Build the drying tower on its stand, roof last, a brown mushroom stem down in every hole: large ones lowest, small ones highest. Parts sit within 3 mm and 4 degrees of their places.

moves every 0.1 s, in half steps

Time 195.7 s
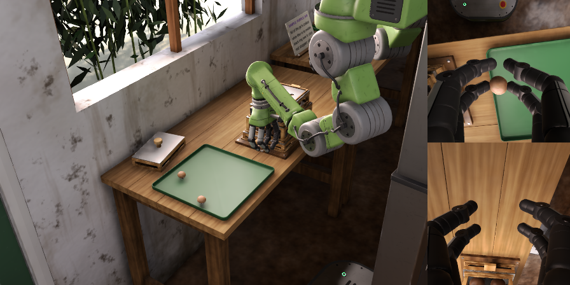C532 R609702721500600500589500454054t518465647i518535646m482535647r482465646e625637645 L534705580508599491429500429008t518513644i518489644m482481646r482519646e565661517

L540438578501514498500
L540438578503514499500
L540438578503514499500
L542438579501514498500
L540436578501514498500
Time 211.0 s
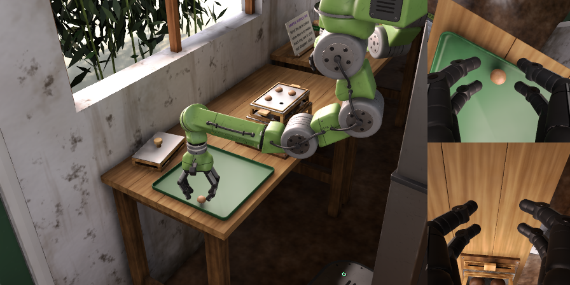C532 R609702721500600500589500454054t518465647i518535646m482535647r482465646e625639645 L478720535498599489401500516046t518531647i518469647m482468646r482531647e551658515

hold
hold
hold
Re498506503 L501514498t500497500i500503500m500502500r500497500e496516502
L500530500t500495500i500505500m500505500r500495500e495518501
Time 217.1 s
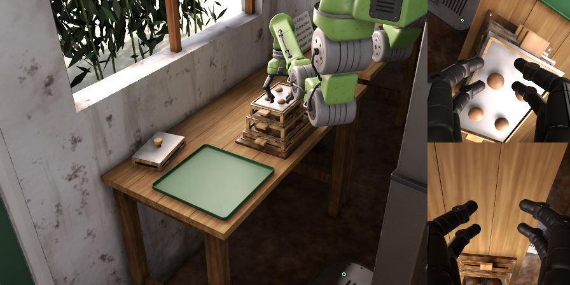C532 R612702718500600500589500454054t518465647i518535646m482535647r482465646e626644641 L549685625498599489401500517038t518527647i518473646m482473646r482527647e562639557

R554494425 L420484462503506499500t500503500i500497500m500497500r500503500
R555498423 L405504457503508499500t500508500i500491500m500492500r500508500
R549498429 L402514458503508499500t500514500i500486500m500486500r500514500
R540500445 L404524459503508499500t500517500i500483500m500483500r500517500
R531500460 L405526460503508499500t500518500i500482500m500481500r500519500
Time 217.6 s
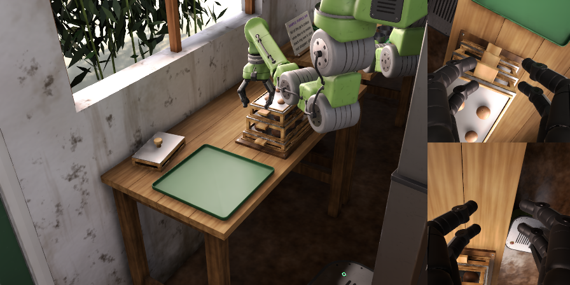C532 R625701700499600501589501454054t518465647i518535646m482535647r482465646e633653624 L526686616499600491403501523064t518540647i518461646m482461647r482539647e554640550

R518500478 L405528460503508499500t500518500i500481500m500481500r500519500
R506498490 L405528460504506500500t500518500i500481500m500481500r500519500
L406530458504506500500t500517500i500481500m500482500r500518500
L406530458504508500500t500517500i500482500m500483500r500517500
L405528457504508500500t500510500
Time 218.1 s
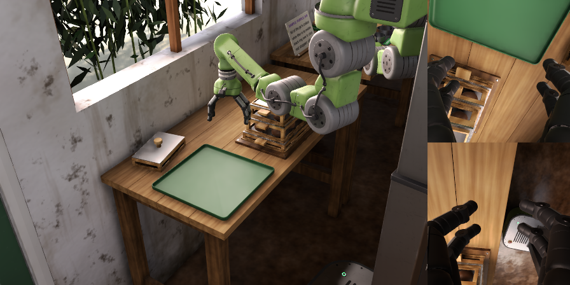C532 R627701697500600500589500454054t518465647i518535646m482535647r482465646e634653622 L501694606500600495405502530121t518569647i518431647m482432647r482568647e544644546

L405528457503508502500t500506500
L406528458502506501500t500501500r500501500
L407528461503506499500
L405528460504508500500
L406528458503508502500
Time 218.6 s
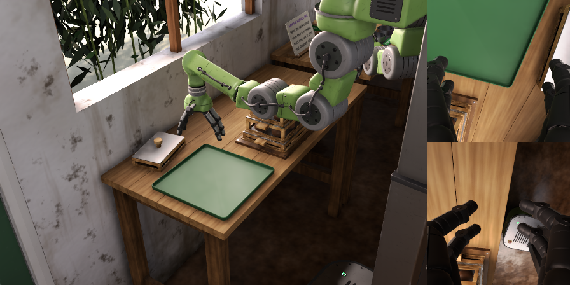C532 R627702698500600500589500454054t518465647i518535646m482535647r482465646e634653622 L476702596501600497407502536126t518574647i518425647m482426647r482574647e531645544

L411526461503506502500
L419524463503506502500
L436520471503506502500
L452514478503504502500
L477506488
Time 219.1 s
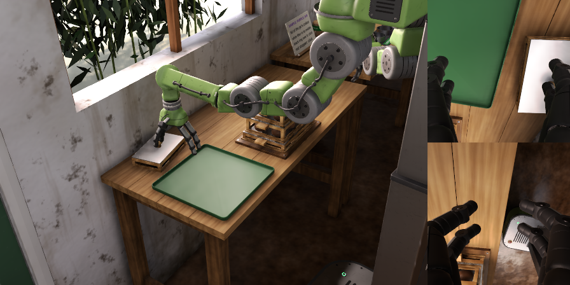C532 R627701697500600500589500454054t518465647i518535646m482535647r482465646e634653622 L456708588501600500409501541126t518574647i518426647m482426647r482574647e519642543

L494500494
hold
hold
hold
hold
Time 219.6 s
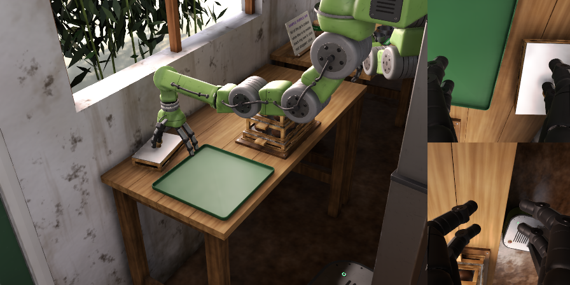C532 R627701697500600500589500454054t518465647i518535646m482535647r482465646e634653622 L456708587500600500409500541126t518574647i518426647m482426647r482574647e519642543

B503500500
L501498498 B511498500
B524497499
B535495499
B542494498
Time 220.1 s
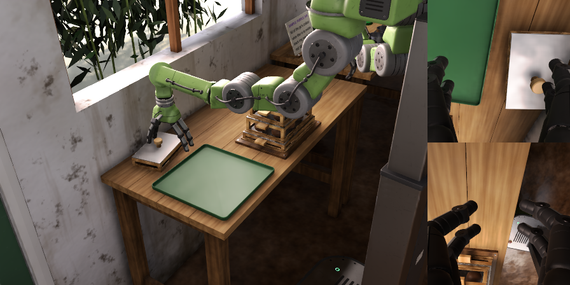C532 R621701705499600500589501454054t518465647i518535646m482535647r482465646e629653628 L449708595500600500409500542126t518574647i518426647m482426647r482574647e513642550

B545493498
B544494498
B538495499
B528496499
B516498500
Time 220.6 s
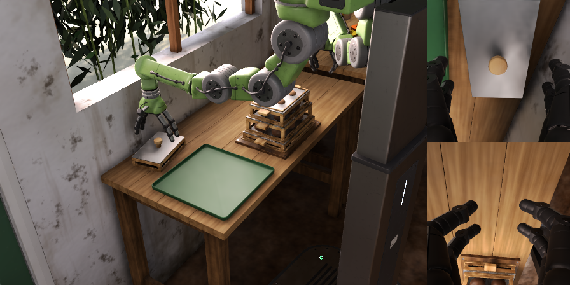C532 R609702721500600500589500454054t518465647i518535646m482535647r482465646e616653644 L437709612500600500409501542126t518574647i518426647m482426647r482574647e501642567

hold
hold
hold
hold
hold
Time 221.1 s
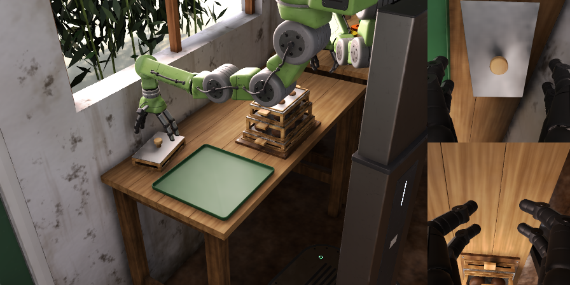C532 R609701721499600500589501454054t518465647i518535646m482535647r482465646e615653645 L437708612500600500409500542126t518574647i518426647m482426647r482574647e500642567

hold
hold
hold
hold
hold
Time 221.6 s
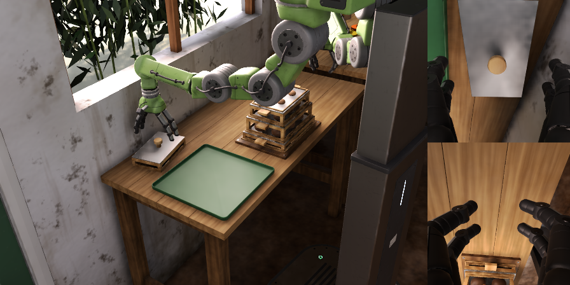C532 R609701722500600500589500454054t518465647i518535646m482535647r482465646e615653646 L436708612500600500409500542126t518574647i518426647m482426647r482574647e500642568

L502522497
L505548496
L505558496
L502554497
L502548497
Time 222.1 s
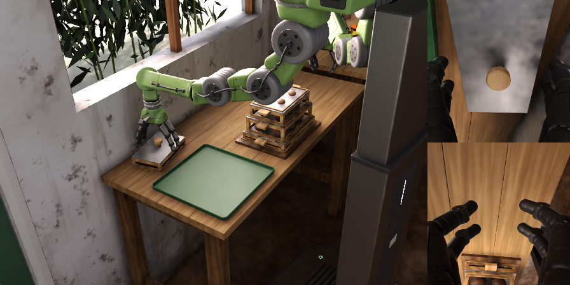C532 R609702722500600500589500454054t518465647i518535646m482535647r482465646e615653646 L437721612500600500409501542126t518574647i518426647m482426647r482574647e500645568

L502542497t500497500i500503500m500503500r500498500
L502526497t500491500i500509500m500508500r500492500
L501510498t500489500i500512500m500511500r500489500
Lt500490499i500510499m500509499r500490499
Lt500497502i500507503m500507503r500493503
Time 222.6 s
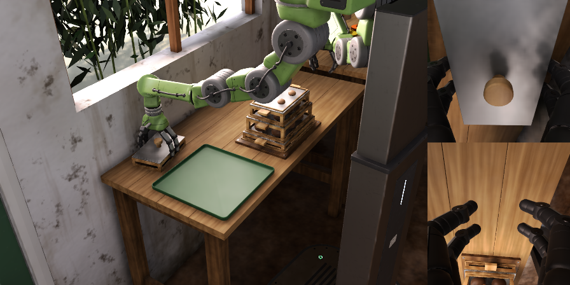C532 R609701721500600500589500454054t518465647i518535646m482535647r482465646e615653646 L437726612500600500409500542116t518566646i518434646m482434646r482566646e499647568

Lt500488504i500522505m500522505r500478505
Lt500477505i500538505m500538505r500464505
Li500538503m500538503r500463503
Lt500476503
L502496497i500536503
L504476498
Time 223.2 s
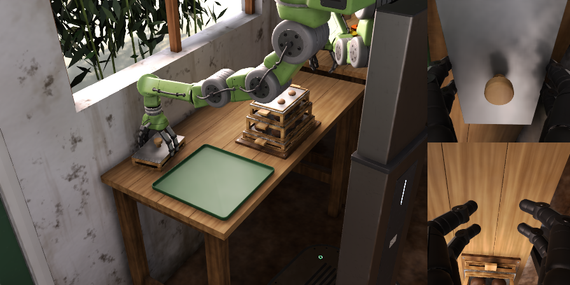C532 R609701721500600500589500454054t518465647i518535646m482535647r482465646e615653646 L437725612500600500409500542114t518566648i518436648m482436648r482565648e499647568

L509450501r500463503
L531436514
L560440524500502500500
L581446532500504500500
L587448534500506500500
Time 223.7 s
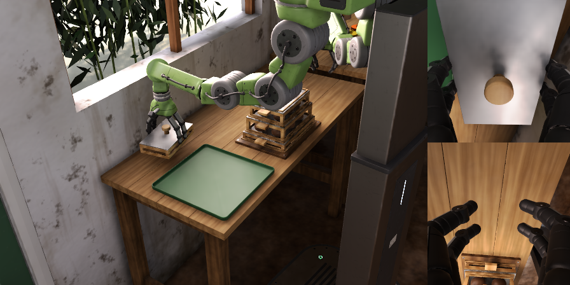C532 R609701721500600500589500454054t518465647i518535646m482535647r482465646e615653646 L448712616499600500410499543114t518565648i518435648m482436648r482565648e508648567

L589450535
L588452532499504497500
L589452530499506497500
L589452530
L592452529501504498500
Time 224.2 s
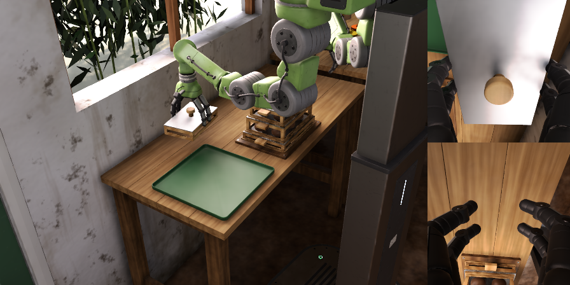C532 R609702722500600500589500454054t518465647i518535646m482535647r482465646e615653646 L471700625500600500412500547114t518565648i518435648m482436648r482565648e521649567

L591452527501504498500
L591452527498506499500
L591450527498506499500
L591452524
L593452521501504498500
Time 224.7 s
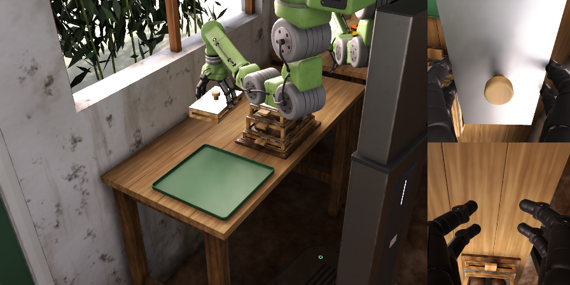C532 R609702722500600500589500454054t518465647i518535646m482535647r482465646e615653646 L492689632499600500413499550114t518565648i518435648m482436648r482565648e531645567

Re499502502 L594452519501506498500e534470502
L594454519
L596462518498504499500
L597474516499506497500
L600482516501506498500
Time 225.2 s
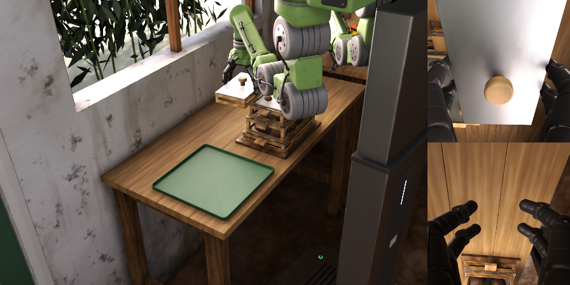C532 R609702721500600500589500454054t518465647i518535646m482535647r482465646e615653646 L517678637500600500415500553114t518565648i518435648m482436648r482565648e540640567

L601488514501506498500
L602490512
L601492511499504497500
Re499502502 L588498509500504500500e528492508
L573506506500504500500e522500506
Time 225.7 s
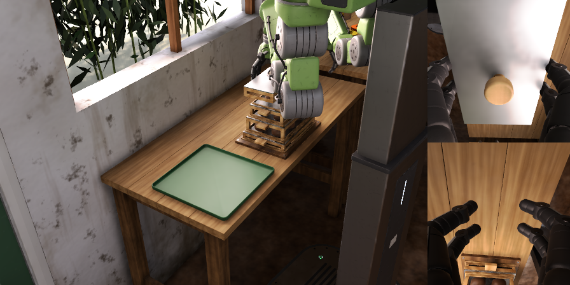C532 R609702722500600500589500454054t518465647i518535646m482535647r482465646e615654646 L545676642500600500418500557114t518565648i518435648m482436648r482565648e549639568

L548520501e514510504
Re500496500 L526528499501502498500e507514497
L508518498e501508498
L502506497e499504502
Le498500503
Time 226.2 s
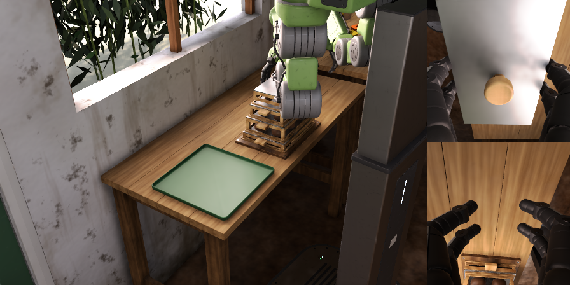C532 R609702722500600500589500454054t518465647i518535646m482535647r482465646e615653646 L552681642500600500419500559114t518565648i518435648m482436648r482565648e551641568

hold
hold
Re499510506 L499502497498500503500
L498506496497500505500
L500508496499500506500
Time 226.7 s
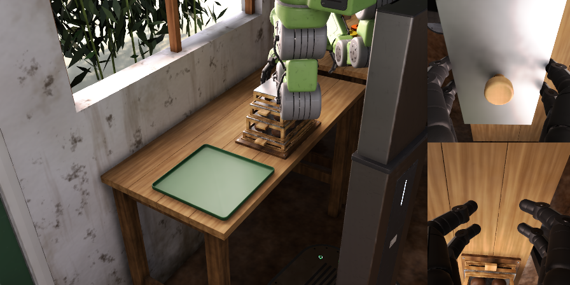C532 R609702722500600500589500454054t518465647i518535646m482535647r482465646e615655646 L552682642498600499419499558114t518565648i518435648m482436648r482565648e551641569

L502506497
hold
L502502497
L501504498500500496500
L499508497500500493500t500482502i500527503m500527503r500472503
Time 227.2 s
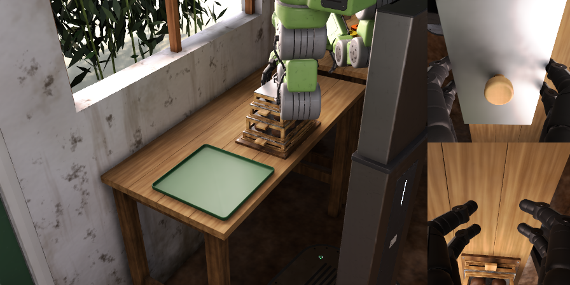C532 R609701721500600500589500454054t518465647i518535646m482535647r482465646e615655646 L553684642498600499419499558114t518565648i518435648m482436648r482565648e552643568

L495508497500500493500t500494501i500509502m500509502r500491502
Lt500501500i500499500m500499500r500501500
L498500496t500501500i500499500m500499500r500501500
Lt500502501i500499501m500499501r500501501
Lt500502501i500499501m500499501r500502501
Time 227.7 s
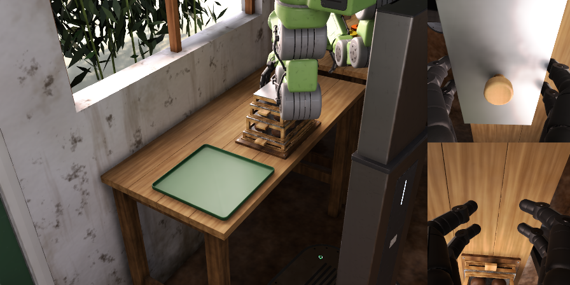C532 R609701722500600500589500454054t518465647i518535646m482535647r482465646e615655646 L552685642501600499419501559120t518568648i518432648m482433648r482568648e551644568

Lt500503501i500498501m500498501r500502501
Lt500503500
Lm500499500
L501494498t500502499i500498499m500498499r500502499
L501472498i500497499m500497499r500503499
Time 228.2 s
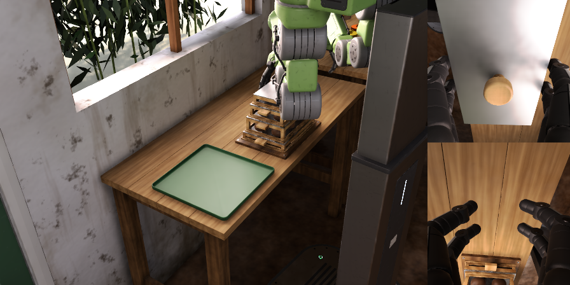C532 R609702722500600500589500454054t518465647i518535646m482535647r482465646e615655646 L552685642501600498419501558126t518572648i518430649m482430649r482570649e551643568

L499448497i500497498m500496498r500503498
L498432499t500501499i500497499
L492432509i500498499
L472450539
L450476568r500501500
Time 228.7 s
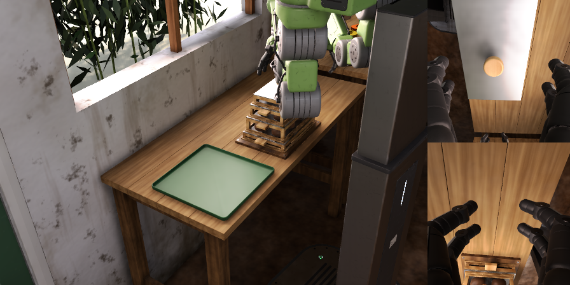C532 R609701721500600500589500454054t518465647i518535646m482535647r482465646e615655646 L550671646501600499419501558126t518574647i518426647m482427647r482573647e550633573

L437492586
L434498591
Re499502502 L434498591e468460584
L436498587
L439498587
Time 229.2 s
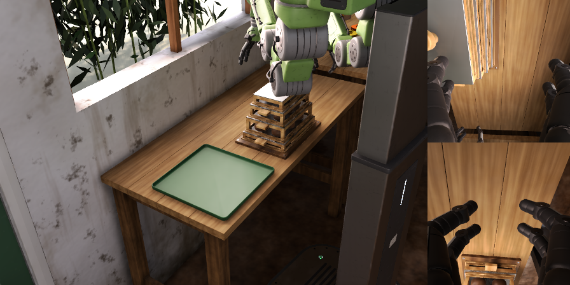C532 R609702722500600500589500454054t518465647i518535646m482535647r482465646e615655646 L533670670501600497419503559126t518574647i518426647m482426647r482574647e542623596

L440500585506500501500
L451498571
L464498548506500501500
L481498524
L494500506
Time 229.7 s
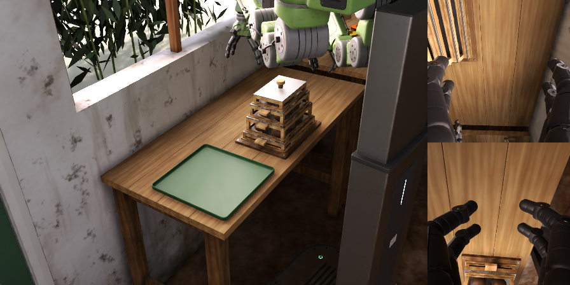C532 R609702722500600500589500454054t518465647i518535646m482535647r482465646e615655646 L522670686501600499419501559126t518574647i518426647m482426647r482574647e536613610

hold
hold
hold
hold
hold
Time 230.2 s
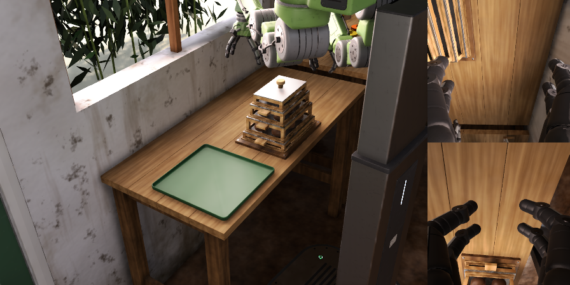C532 R609702722500600500589500454054t518465647i518535646m482535647r482465646e615655646 L522670686500600500419500559126t518574647i518426647m482426647r482574647e536613610

hold
hold
hold
hold
hold
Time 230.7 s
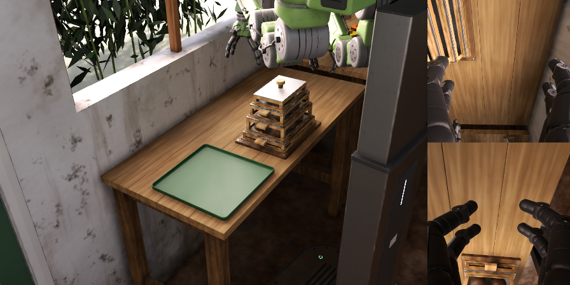C532 R609701722500600500589500454054t518465647i518535646m482535647r482465646e615655646 L522670686500600500419500559126t518574647i518426647m482426647r482574647e536613610

hold
hold
hold
hold
hold
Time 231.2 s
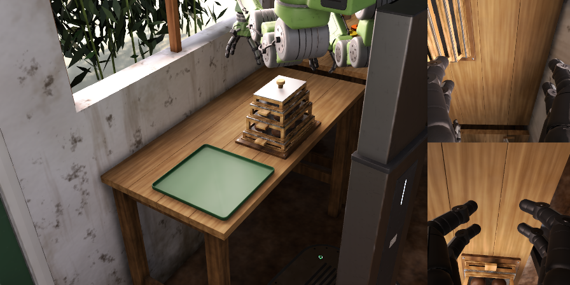C532 R609702722500600500589500454054t518465647i518535646m482535647r482465646e615655646 L522670686500600500419500559126t518574647i518426647m482426647r482574647e536613610

done
